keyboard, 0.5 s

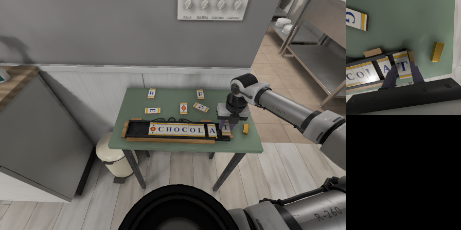R 227 551 398, 1 100 0, 100 -1 -6, 34. Camera 594, 0 77 64, 100 0 0

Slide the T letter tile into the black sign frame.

> a1 f2 s3 q1 x11
